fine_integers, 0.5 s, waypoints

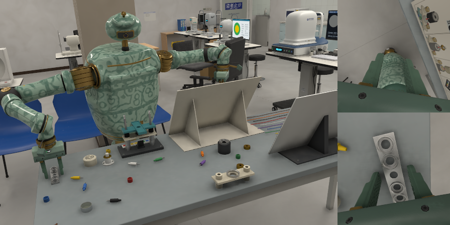R 309 -511 12, 1 1 -100, -31 -95 -1, 47. L 399 398 141, 0 -1 -100, 50 -87 1, 35. Base. Camera 1401 -796 603, -73 59 -34, 65 76 -7
30900,-51053,1241,-30953,4844,-169,4659,39919,39779,14111,30303,8033,-27,3535,0,0,0

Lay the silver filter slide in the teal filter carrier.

30920,-51069,1187,-30982,4846,-158,1889,39925,39772,14105,30302,8032,-34,3535,-20,-11,-4
